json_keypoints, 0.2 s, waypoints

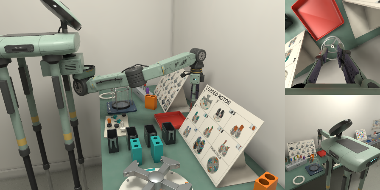R 838 -170 159, -1 1 -100, 53 85 1, 28. Base. Camera 329 -1230 624, 18 92 -36, 98 -20 -3
{"arm": {"points": [839.6, -171.9, 279.1, 825.5, -190.6, 159.0, 851.0, -149.7, 159.3]}, "base": [0.0, 0.0, 0.000]}

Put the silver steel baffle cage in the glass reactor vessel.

{"arm": {"points": [865.1, -182.0, 266.7, 851.6, -202.2, 146.7, 879.0, -162.4, 146.7]}, "base": [-0.2, -0.1, 0.000]}
